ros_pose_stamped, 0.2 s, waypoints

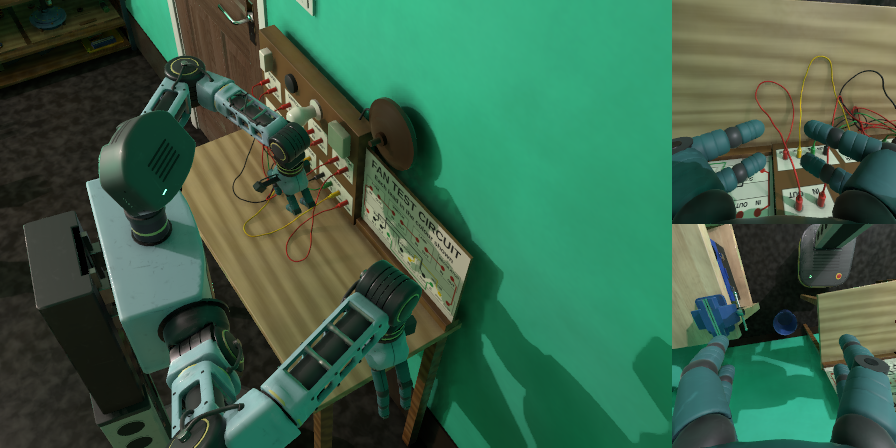R 315 -355 436, 0 0 -100, 0 100 0, 112, tips 19 -66 131, 19 66 131, -19 66 131, -19 -66 131. L 381 230 201, 3 14 -99, -15 98 13, 33, tips 19 25 110, 19 -25 110, -19 -25 109, -19 24 109. Base. Camera 52 -763 1382, 26 58 -77, 92 -39 2
right_pose: {position: {x: 0.3149, y: -0.3547, z: 0.4362}, orientation: {x: 0.000, y: -1.000, z: -0.001, w: 0.001}}
right_gripper: {position: 0.1117}
right_thumb: {thumb_x: 0.0186, thumb_y: -0.0659, thumb_z: 0.1312}
right_index: {index_x: 0.0186, index_y: 0.0657, index_z: 0.1312}
right_middle: {middle_x: -0.0186, middle_y: 0.0657, middle_z: 0.1312}
right_ring: {ring_x: -0.0186, ring_y: -0.0657, ring_z: 0.1312}
left_pose: {position: {x: 0.3809, y: 0.2300, z: 0.2015}, orientation: {x: -0.075, y: 0.995, z: 0.069, w: 0.020}}
left_gripper: {position: 0.0335}
left_thumb: {thumb_x: 0.0186, thumb_y: 0.0248, thumb_z: 0.1095}
left_index: {index_x: 0.0186, index_y: -0.0248, index_z: 0.1096}
left_middle: {middle_x: -0.0186, middle_y: -0.0251, middle_z: 0.1093}
left_ring: {ring_x: -0.0186, ring_y: 0.0242, ring_z: 0.1093}
base: {forward: 0.0000, left: 0.0000, turn_left: 0.000}

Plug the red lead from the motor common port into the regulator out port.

right_pose: {position: {x: 0.3152, y: -0.3548, z: 0.4362}, orientation: {x: 0.000, y: -1.000, z: 0.000, w: 0.001}}
left_pose: {position: {x: 0.3359, y: 0.2075, z: 0.2061}, orientation: {x: -0.079, y: 0.997, z: 0.015, w: 0.004}}
left_gripper: {position: 0.0333}
left_thumb: {thumb_x: 0.0186, thumb_y: 0.0247, thumb_z: 0.1098}
left_index: {index_x: 0.0186, index_y: -0.0245, index_z: 0.1098}
left_middle: {middle_x: -0.0186, middle_y: -0.0259, middle_z: 0.1089}
left_ring: {ring_x: -0.0186, ring_y: 0.0241, ring_z: 0.1093}
